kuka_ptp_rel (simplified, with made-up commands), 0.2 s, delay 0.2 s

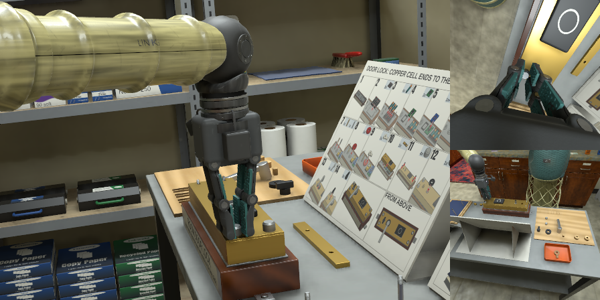R joints 102 72 76 120 -89 -86 -53, 614 -382 103, 0 0 -100, 99 17 0, 13. Torso joints 643. Camera 509 -1206 381, 12 97 -21, 99 -14 -8

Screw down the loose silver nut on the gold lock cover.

PTP_REL {A1 0.58, A2 0.01, A3 -0.05, A4 0.00, A5 0.41, A6 -0.36, A7 21.98}
GRIP(0.4)
SET_torso({t1 -5.2})
